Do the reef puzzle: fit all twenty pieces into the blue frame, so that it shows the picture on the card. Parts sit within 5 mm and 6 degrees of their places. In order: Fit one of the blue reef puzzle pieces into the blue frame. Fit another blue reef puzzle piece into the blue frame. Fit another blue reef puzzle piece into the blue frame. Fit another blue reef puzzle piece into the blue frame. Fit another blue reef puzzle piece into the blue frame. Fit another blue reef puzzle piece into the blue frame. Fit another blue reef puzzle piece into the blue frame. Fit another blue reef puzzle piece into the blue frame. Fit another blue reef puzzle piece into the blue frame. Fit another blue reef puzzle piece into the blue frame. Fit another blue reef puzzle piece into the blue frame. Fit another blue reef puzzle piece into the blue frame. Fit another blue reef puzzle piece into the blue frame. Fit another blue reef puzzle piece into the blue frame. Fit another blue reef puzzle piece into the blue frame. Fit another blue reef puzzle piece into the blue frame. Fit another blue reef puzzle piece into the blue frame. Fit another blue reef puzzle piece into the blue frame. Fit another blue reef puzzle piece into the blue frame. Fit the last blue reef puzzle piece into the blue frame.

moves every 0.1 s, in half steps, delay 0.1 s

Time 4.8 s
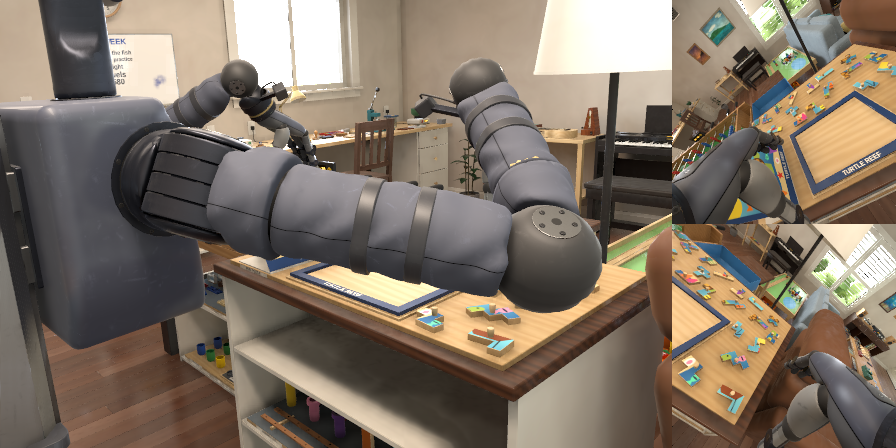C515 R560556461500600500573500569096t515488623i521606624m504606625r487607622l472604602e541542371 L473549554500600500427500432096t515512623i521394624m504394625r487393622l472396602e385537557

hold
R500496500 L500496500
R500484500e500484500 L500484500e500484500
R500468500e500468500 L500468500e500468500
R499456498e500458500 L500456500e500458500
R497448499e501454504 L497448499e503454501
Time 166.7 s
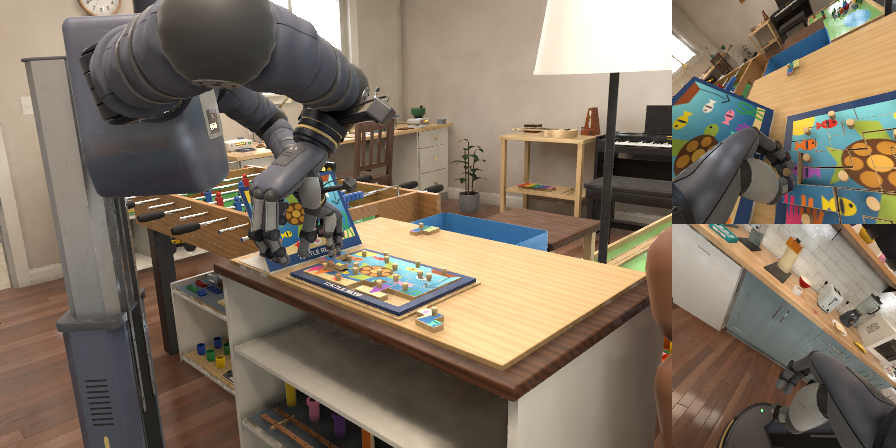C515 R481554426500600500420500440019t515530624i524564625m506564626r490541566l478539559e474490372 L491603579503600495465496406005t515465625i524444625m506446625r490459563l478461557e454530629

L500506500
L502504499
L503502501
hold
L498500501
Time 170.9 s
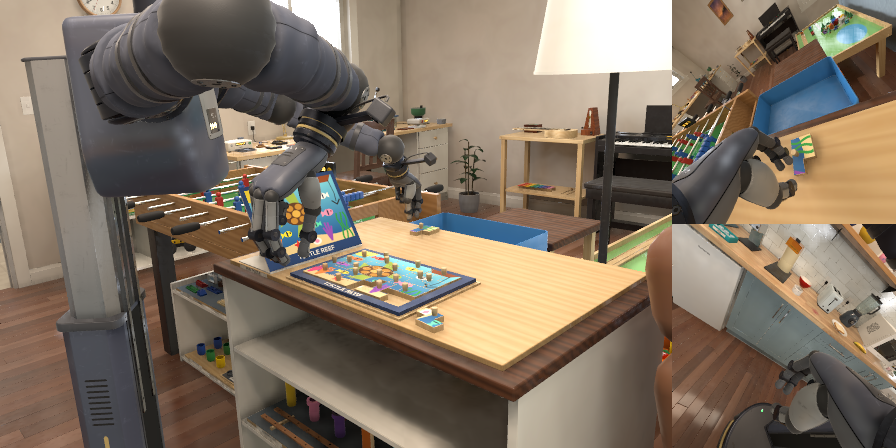C515 R481554426500600500420500440019t515530624i524564625m506564626r490541566l478539559e474490372 L550599645500600499453499412019t515470625i524437626m506437625r490460566l479461560e462521629

L529530531
L514524514e521508488
hold
hold
hold
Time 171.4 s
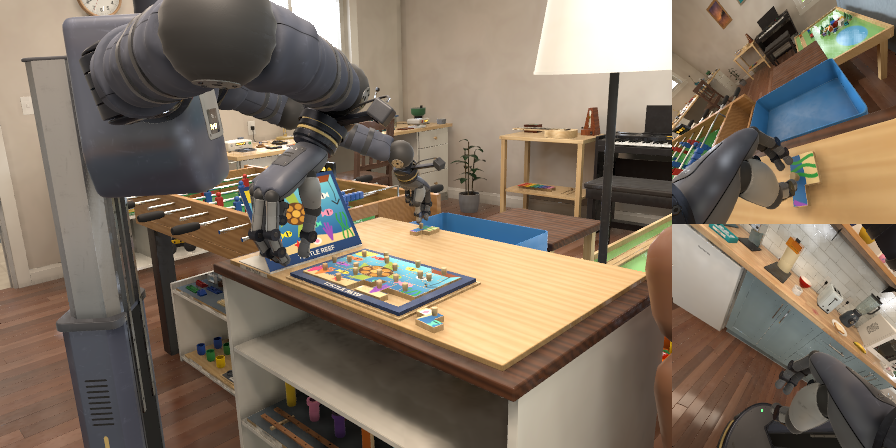C515 R481554426500600500420500440019t515530624i524564625m506564626r490541566l478539559e474490372 L554603650500600500452501413019t515470625i524437626m506437625r490460566l479461560e467523626

L497500499
hold
L499508498
L499520498
L499526496499500503500t500493500i500506500m500504501
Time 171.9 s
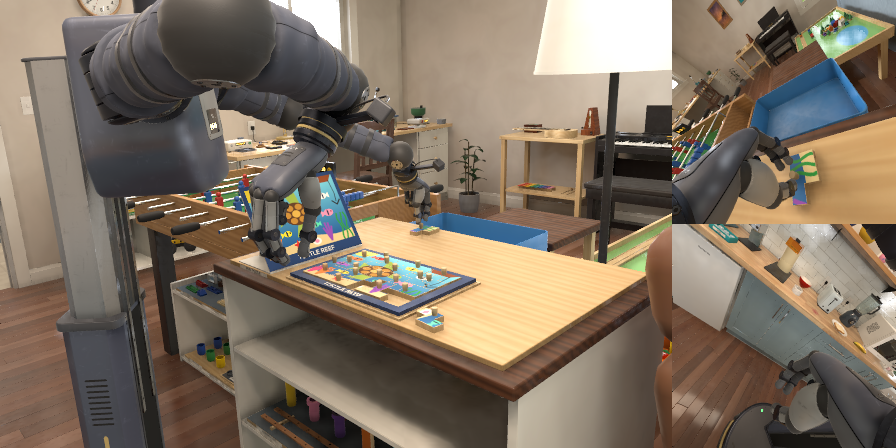C515 R481554426500600500420500440019t515530624i524564625m506564626r490541566l478539559e474490372 L554604649500600500452501412019t515470625i524437626m506437625r490460566l479461560e467523626

L499520498
L500512500t500494500i500506500m500505500
Lt500494499i500506499m500506499
Lt500499499i500506499m500506499
Li500501500m500505500
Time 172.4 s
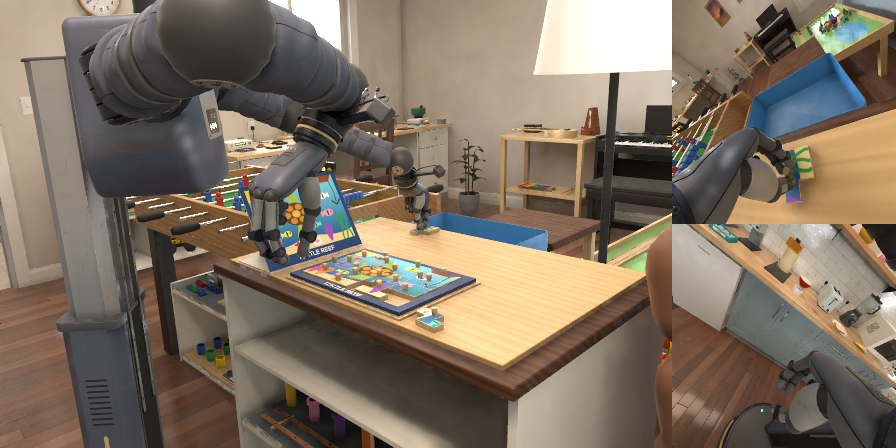C515 R481554426500600500420500440019t515530624i524564625m506564626r490541566l478539559e474490372 L553608649499600500452500412005t515464625i525444626m506444625r490460566l479461560e468525624

Lt501496499i499502499m500500499
L499484498r500499498l500500499
L499454498l500500498
L495436481499508498500r500499498
L486440443499522498500i499503499r500500498
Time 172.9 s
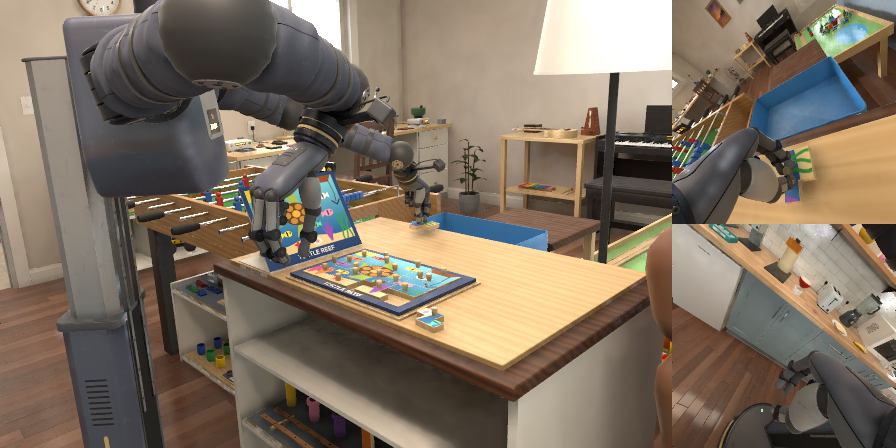C515 R481554426500600500420500440019t515530624i524564625m506564626r490541566l478539559e474490372 L553602649500600500451500413005t515463625i524443626m506444625r490459564l479461558e467523626

L477460414500532500500t500497499m500501500l500500499
L475482398501538502500
L476498394501540502500
L476502394498540501500
L474502394498540501500e490490506
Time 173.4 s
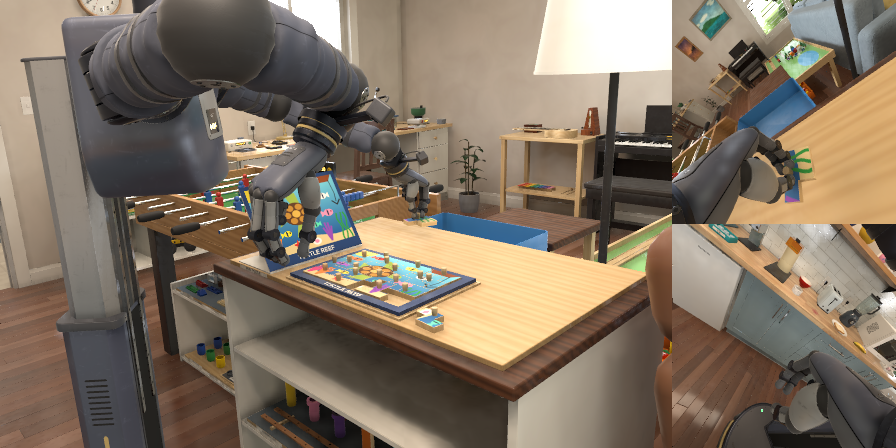C515 R481554426500600500420500440019t515530624i524564625m506564626r490541566l478539559e474490372 L547595624500600501426500433005t514463624i524443626m506444625r490459563l478461557e458518631

L473500392498540501500
L476498394500540500500
L476500394500538500500
L476502394498538501500
L474502394498540501500
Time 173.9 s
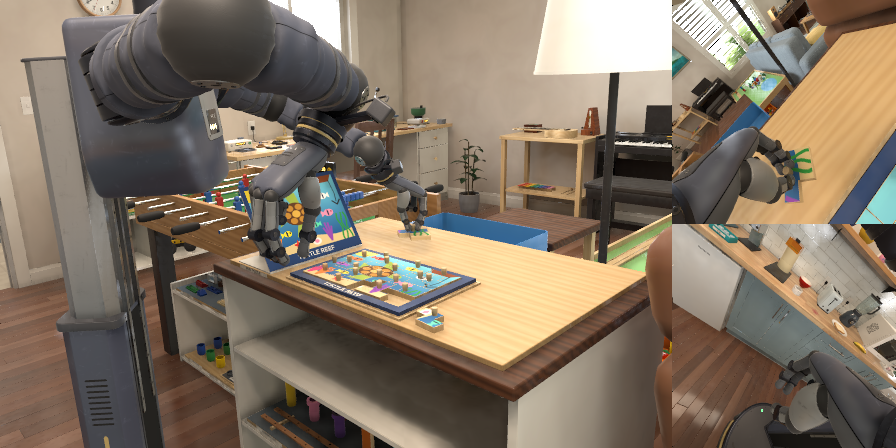C515 R481554426500600500420500440019t515530624i524564625m506564626r490541566l478539559e474490372 L540595595500600501407500464005t514463624i524443626m506444625r490459563l478461557e456517632

L476500394498540501500
L476500394500540500500e525514486
L473500392500540500500e530512484
L474500394500540500500
L476500394498540501500
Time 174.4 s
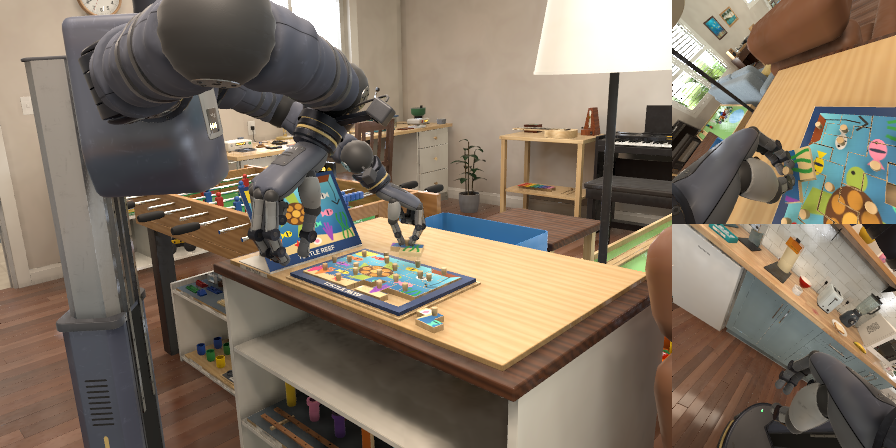C515 R481554426500600500420500440019t515530624i524564625m506564626r490541566l478539559e474490372 L532595563500600501400500505005t514463624i524443626m506444625r490459563l478461557e463523628

L476500394498538501500
L474500394500538500500
L474500394500540500500
L475502398500538500500e549520460
L478508405500534500500
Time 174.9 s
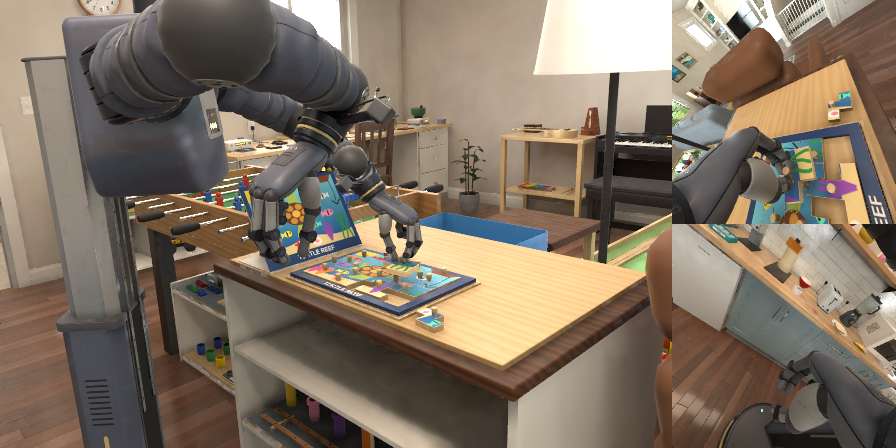C515 R481554426500600500420500440019t515530624i524564625m506564626r490541566l478539559e474490372 L525595534500600501409500541005t514463624i524443626m506444625r490459563l478461557e475530618

L483518429498526501500
L490532463498514501500
L496532489500506500500
hold
L500504500
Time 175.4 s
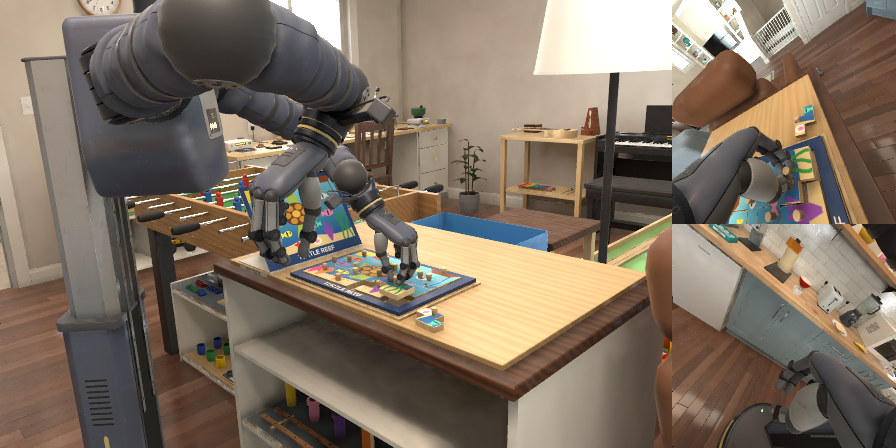C515 R481554426500600500420500440019t515530624i524564625m506564626r490541566l478539559e474490372 L523601524500600501415499553005t514463624i524443626m506444625r490459563l478461557e479535612

hold
hold
L501500502496498501500
L501504504491496504500
L501508504491496504500
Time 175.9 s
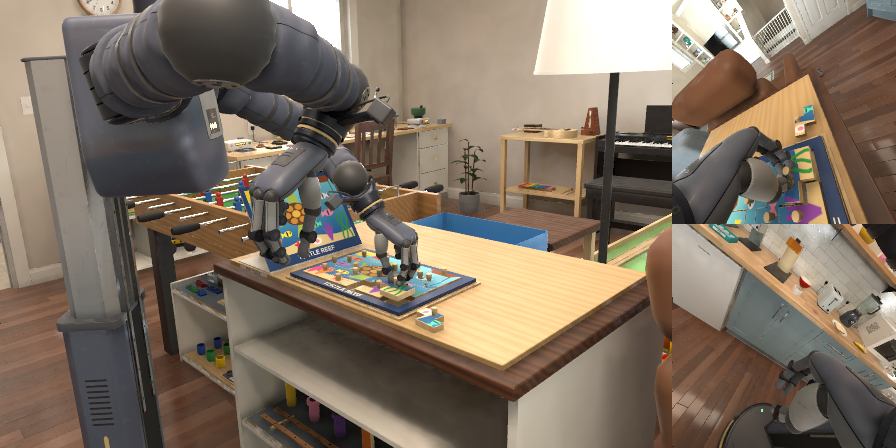C515 R481554426500600500420500440019t515530624i524564625m506564626r490541566l478539559e474490372 L523602524499600498414500551005t514463624i524443626m506444625r490459563l478461557e478535613

L501510502
L500510500
L499510498
L500512500
L500512500
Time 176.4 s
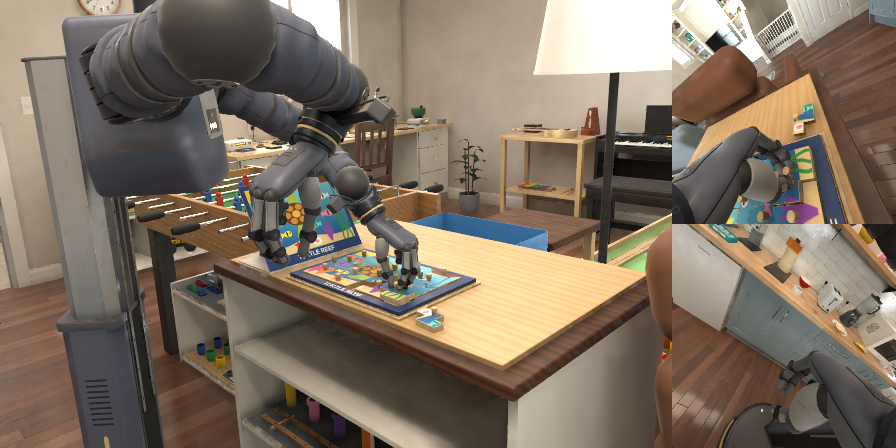C515 R481554426500600500420500440019t515530624i524564625m506564626r490541566l478539559e474490372 L523605524498600496414500551005t514463624i524443626m506444625r490459563l478461557e477536613

L500510500498498501500
L500508500
L500504500500498500500
hold
hold
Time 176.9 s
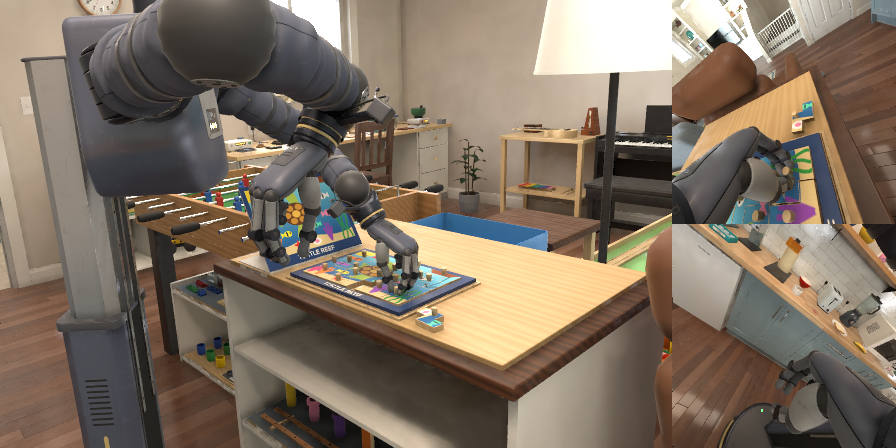C515 R481554426500600500420500440019t515530624i524564625m506564626r490541566l478539559e474490372 L523607524498600495413500550005t514463624i524443626m506444625r490459563l478461557e477537612

Lt501498500i500502500
L500500500t501500500i500499500
L500498500t500502500i500498500m500498500
L500496500t500503500i500497500m500497500
L500484500t500504500i500496500m500495500
L501474497500502500500t500505500i500495500m500495500r500500501l500500501
L508468486500510500500r500500502
L517470472502522499500l500500502e534474489
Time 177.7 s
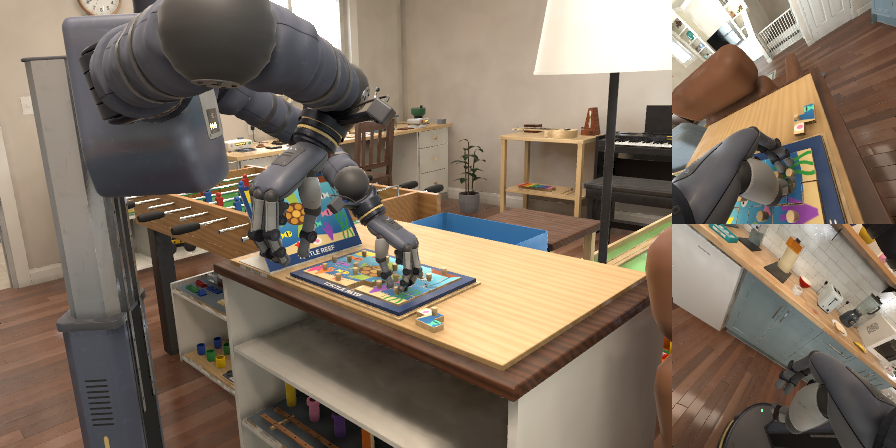C515 R481554426500600500420500440019t515530624i524564625m506564626r490541566l478539559e474490372 L523604524498600495413500550014t514468625i524438626m506439625r490459563l478461557e477536613

L527480455504534499500t501501500m500499501r500500502e551472471
L535490441504544499500l501500501e559472460
L537496436502548499500m500499500
L538500438501548497500
L535504441501546497500
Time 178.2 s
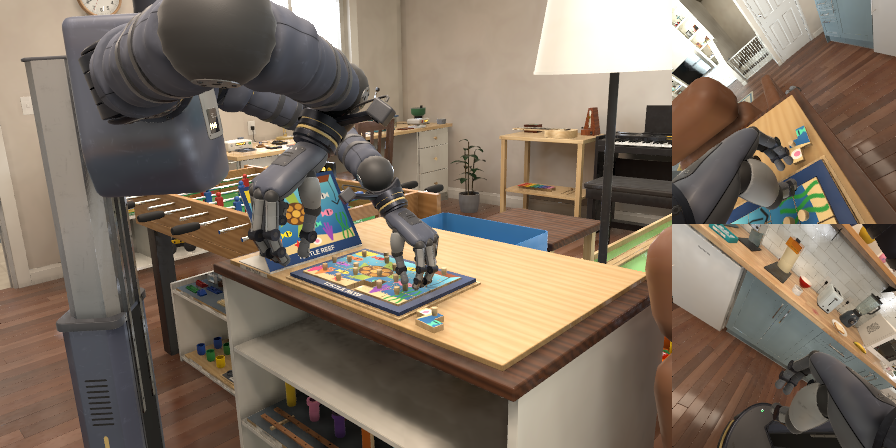C515 R481554426500600500420500440019t515530624i524564625m506564626r490541566l478539559e474490372 L532599510498600499438499578018t515470625i524436626m506437625r490460566l479461559e494527601

L531510447501542497500
L523518461501530497500
L516524474499520498500
L508516488499510498500
hold
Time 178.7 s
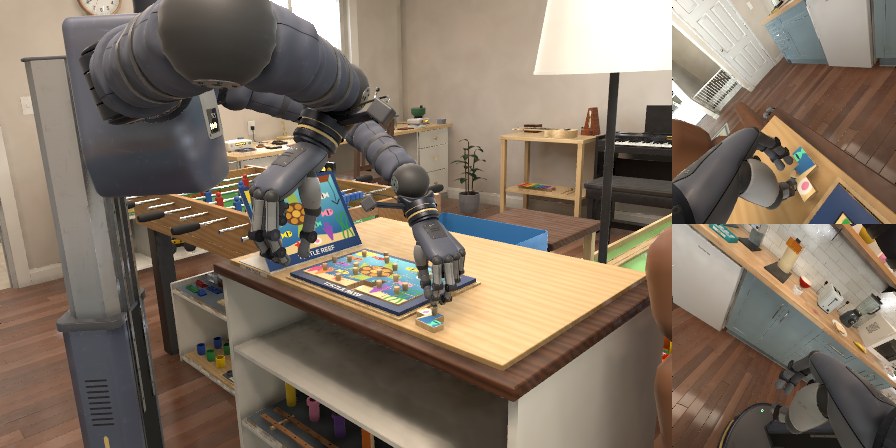C515 R481554426500600500420500440019t515530624i524564625m506564626r490541566l478539559e474490372 L538603499499600500462500593019t515470625i524436626m506436625r490460566l479461559e501525590

hold
hold
L496512501
L497522503t500495500i500506500m500504500
L497522503i500507500m500505500
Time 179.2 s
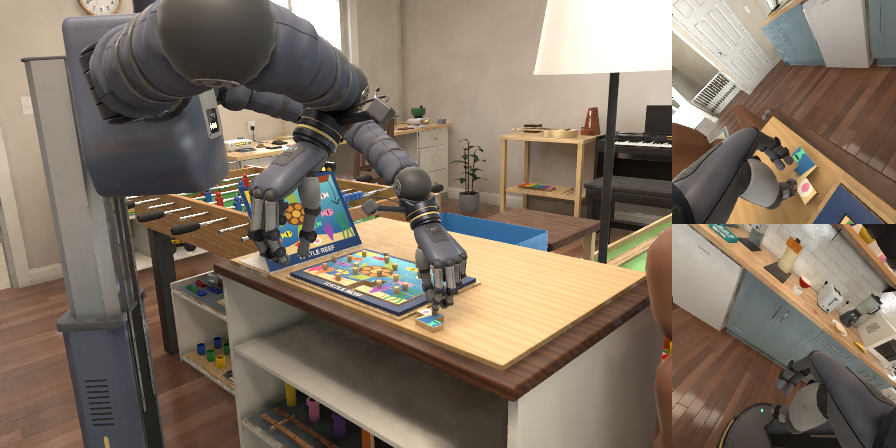C515 R481554426500600500420500440019t515530624i524564625m506564626r490541566l478539559e474490372 L538605499500600500464500593018t515470625i524436626m506436625r490460566l479461559e501527589

L498516501t500495500i500507499m500505500
Lt500495500i499507499m500505500
L500502500t500495500i500506500m500505500
Lt500500499i500504500m500505500
Lt500497499i499501499m500501499
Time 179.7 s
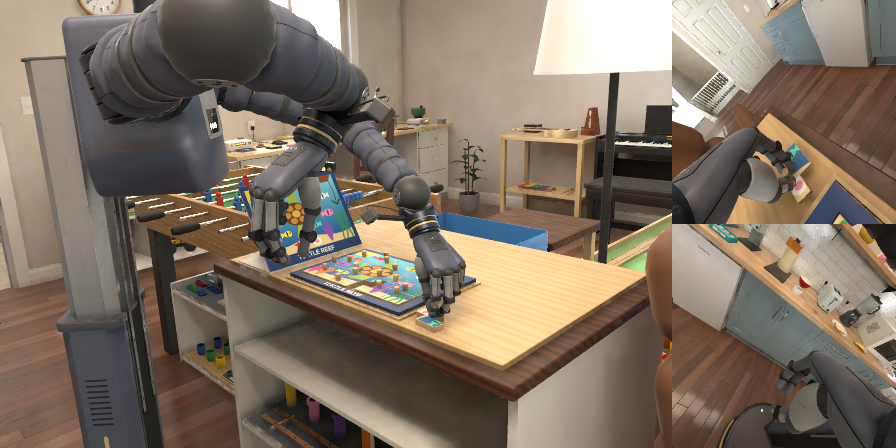C515 R481554426500600500420500440019t515530624i524564625m506564626r490541566l478539559e474490372 L538608499500600500464500593005t515464625i524445626m506443626r490460566l479461559e501528589

L501496502r500500498l500500499
L500470500i499499499l500500498e506476509
L497444503500498500500r500500498
L484440519501478502500
L470452540501456502500
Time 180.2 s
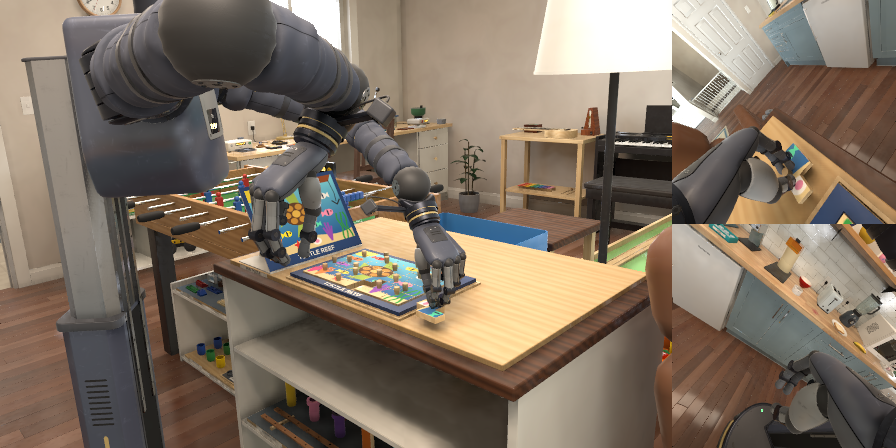C515 R481554426500600500420500440019t515530624i524564625m506564626r490541566l478539559e474490372 L538602499500600500463500593005t515464625i524445625m506443625r490460564l479461558e502524590

L460472552500442500500
L458488557500434500500
L459498559500432500500
L459500559500432500500
L458500557500432500500
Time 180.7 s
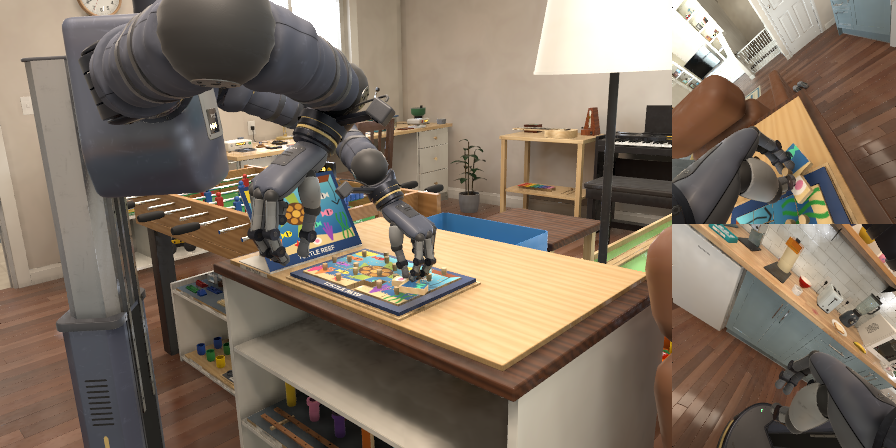C515 R481554426500600500420500440019t515530624i524564625m506564626r490541566l478539559e474490372 L527595515500600500418500557005t515464625i523444625m506443625r490460563l479461557e486532607

L458500557500432500500e462530517
L457502560500432500500e469526510
L454502559503432501500e472530505
L456504558503432501500e475530501
L458504557501434502500e476528499
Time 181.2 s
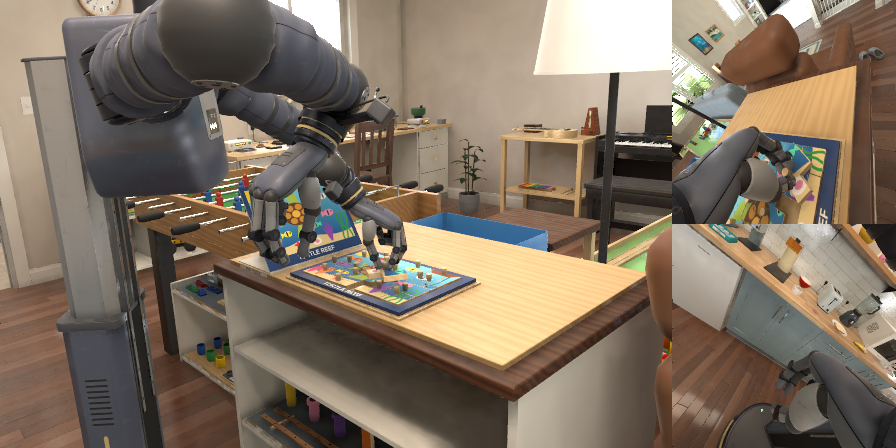C515 R481554426500600500420500440019t515530624i524564625m506564626r490541566l478539559e474490372 L516594529500600499400500502005t515464625i523444625m506443625r490460563l479461557e478538610

L460510552501440502500e476526499
L464516544503448501500e479526495
L477530528503468501500
L490538513501486502500
L497526503501496502500
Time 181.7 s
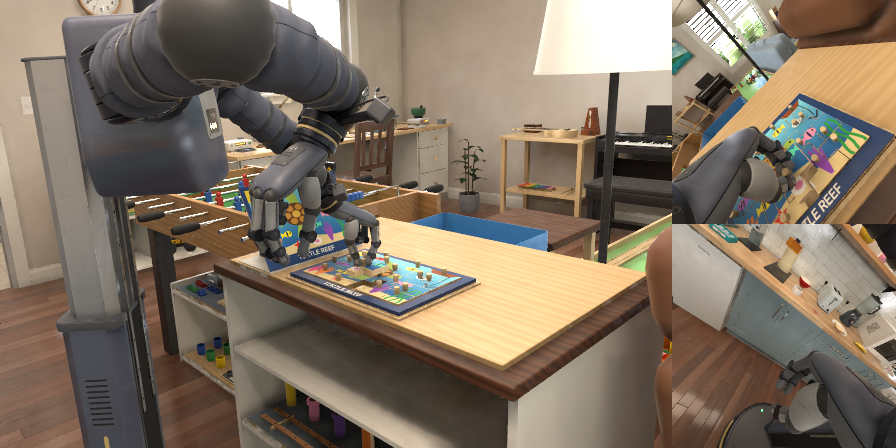C515 R481554426500600500420500440019t515530624i524564625m506564626r490541566l478539559e474490372 L507598542501600500411501454005t515464625i523444625m506443625r490460563l479461557e472545610

hold
hold
hold
L500502500
L500506500498504501500
L500510500
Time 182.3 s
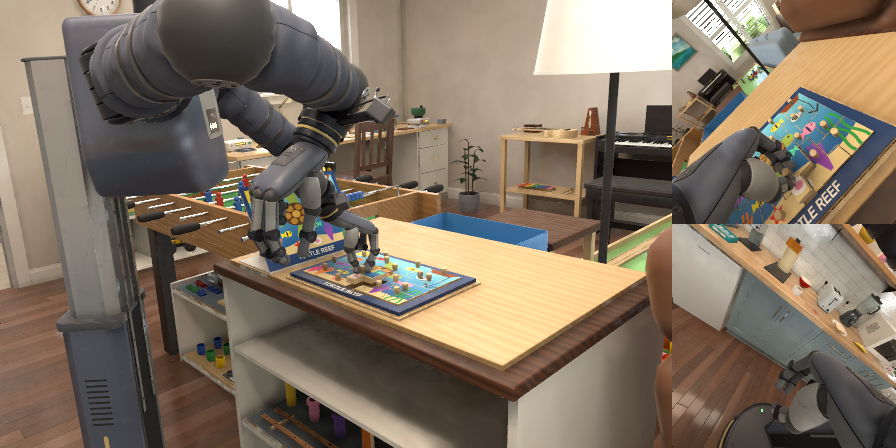C515 R481554426500600500420500440019t515530624i524564625m506564626r490541566l478539559e474490372 L507601542500600500412500453005t515464625i523444625m506443625r490460563l479461557e471546610

L498512501
L497512499
L499510498
L502510499
L500510500
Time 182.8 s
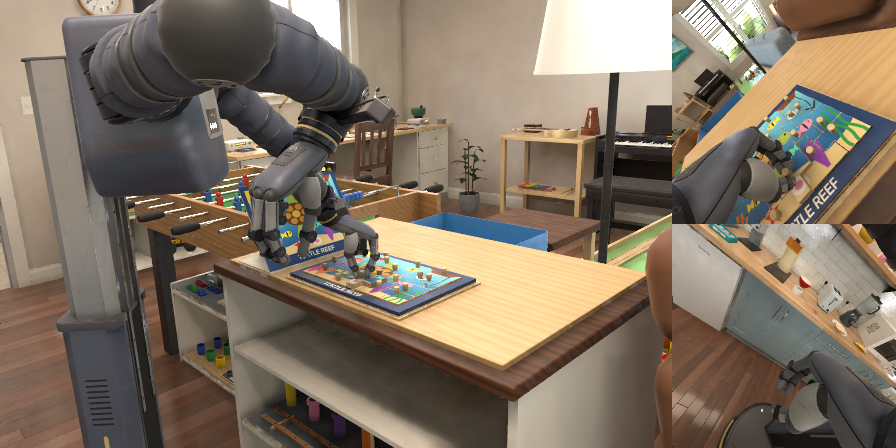C515 R481554426500600500420500440019t515530624i524564625m506564626r490541566l478539559e474490372 L507604542500600499411499454005t515464625i523444625m506443625r490460563l479461557e470547610

L500510500
L500508500
L500506500
L498504501
hold
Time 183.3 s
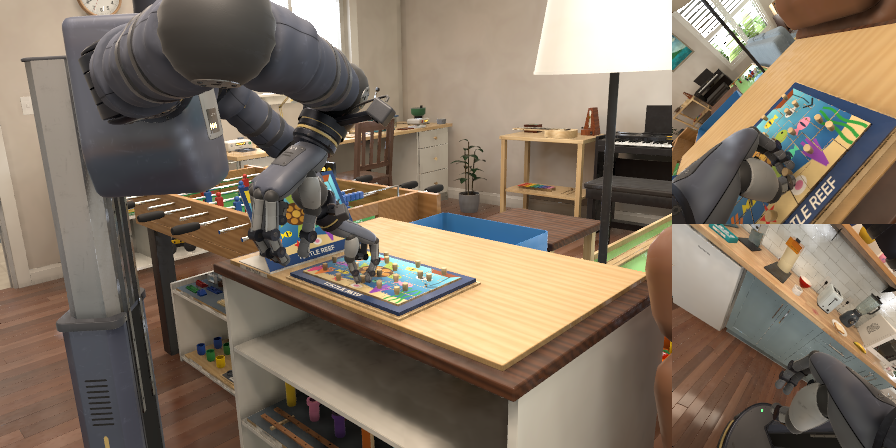C515 R481554426500600500420500440019t515530624i524564625m506564626r490541566l478539559e474490372 L507607542500600499411499454005t515464625i523445625m506443625r490460563l479461557e469547610

hold
L500500500i500501500r500500499
Lt500499500m500501500
L500498500t500501500i500499500m500499500r500500501
L500496500t500502500i500498500m500498500r500500501
L500486500t500503500i500496500m500497500
L501470502t500500499i500500499m500500499
L502450506500506500500t500503500i500496500m500497500l500500501e510474515
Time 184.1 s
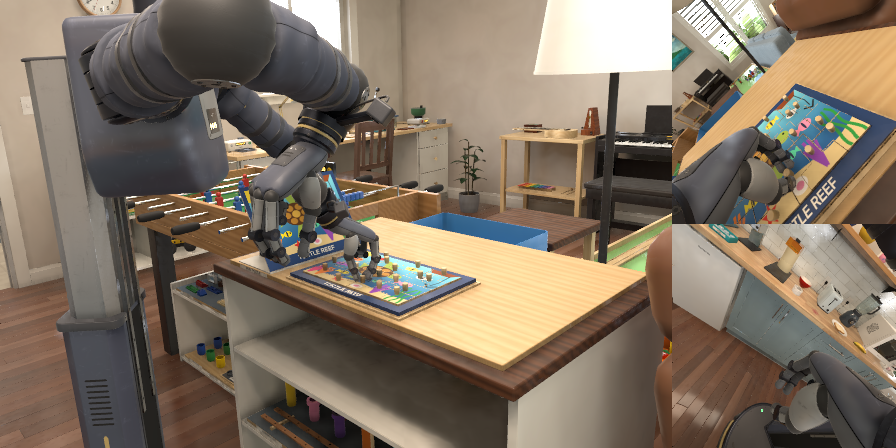C515 R481554426500600500420500440019t515530624i524564625m506564626r490541566l478539559e474490372 L507604542500600499411499454010t515466625i524442625m506440625r490460564l479461557e470547610

L504432509500512500500t500511500i500488500m500489500r500500501e512460525
L508420520500524500500t500519500i500480500m500481500r500500502l500500502
L514414531500536500500t500523500i500477500m500477500
L517414538500544500500m500484500
L519418542500546500500i500491500
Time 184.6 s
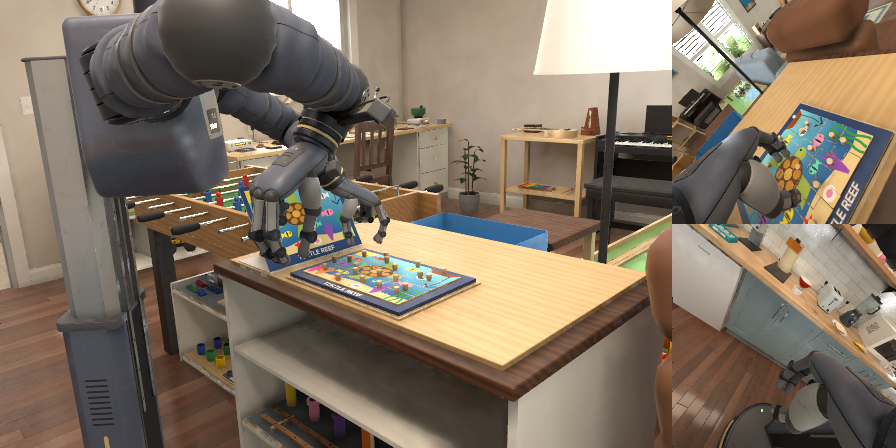C515 R481554426500600500420500440019t515530624i524564625m506564626r490541566l478539559e474490372 L509584547500600499403500475053t515487625i524419625m506419625r490460566l478461559e469534619

L521424543500548500500i500497500
L520432541500548500500
L516444537500544500500
L514458531500536500500
L510476520500520500500
